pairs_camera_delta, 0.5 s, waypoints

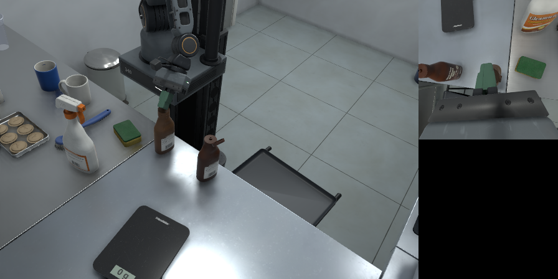R -138 -106 1050, -34 94 2, -90 -34 27, 0. Camera 867, 8 -71 -70

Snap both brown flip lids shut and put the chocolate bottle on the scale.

position x=+62 y=+15 z=-59 rotation rx=-2.8 ry=+5.5 rz=+8.1 grip=+1
